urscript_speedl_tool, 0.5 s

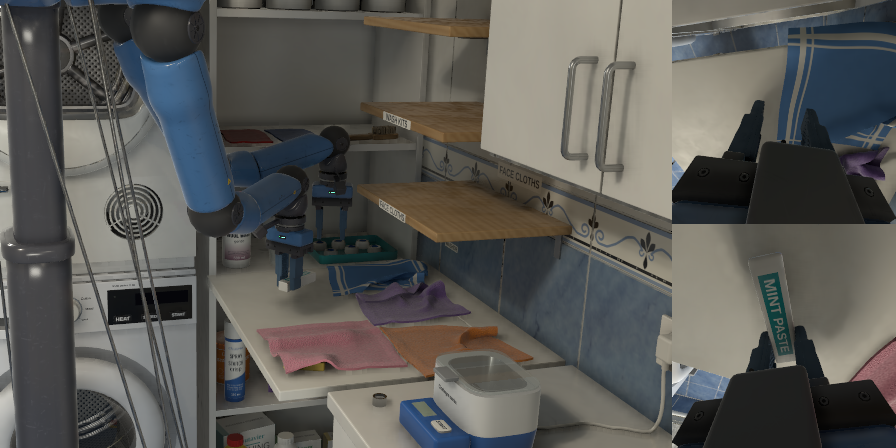R -82 629 1911, 0 100 1, 82 0 -58, 25. L 7 573 2125, 0 100 0, 100 0 1, 44. Base. Camera 677, 1 25 97, 100 -3 0

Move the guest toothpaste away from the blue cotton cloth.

speedl(in_tool([-0.049, 0.057, 0.000, 0.00, -0.02, 0.51]), a=5) # right
rq_move(193) # right
speedl(in_tool([0.000, 0.000, 0.000, 0.00, 0.00, 0.00]), a=5) # left
rq_move(134) # left
set_base([0.000, 0.000, 0.000])
